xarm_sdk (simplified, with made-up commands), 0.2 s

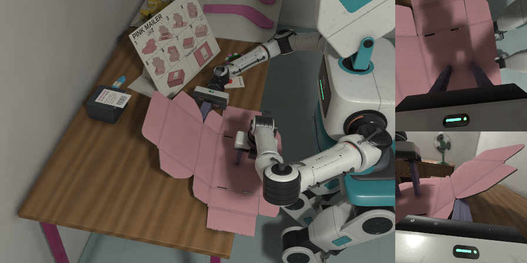R 537 -56 60, 28 95 -16, 96 -28 0, 0. L 352 65 18, 9 -29 -95, -99 10 -13, 62. Base. Camera 437 1169 1247, 6 -71 -70, -100 -8 0
right.set_servo_cartesian([536.8, -56.2, 59.6, 179.4, -80.6, 74.3])
right.set_gripper_position(0)
left.set_servo_cartesian([352.2, 64.6, 17.8, -172.5, -15.9, -97.9])
left.set_gripper_position(411)
base.move(0.0, 0.0, 0.0)

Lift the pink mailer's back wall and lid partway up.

right.set_servo_cartesian([486.8, -39.8, 69.8, 178.5, -79.2, 85.1])
right.set_gripper_position(2)
left.set_servo_cartesian([353.5, 62.4, 7.9, -177.6, -15.9, -97.0])
left.set_gripper_position(433)
